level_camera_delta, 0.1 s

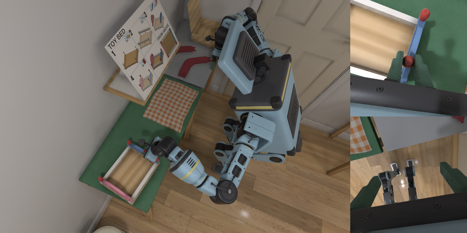R 314 998 989, 0 100 0, 40 0 91, 110. L -84 1050 402, -48 85 22, 41 0 91, 20. Base. Camera 1965, 5 86 50, 100 -6 0

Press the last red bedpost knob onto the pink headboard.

R500500500 L493495449500500500480 B500500500
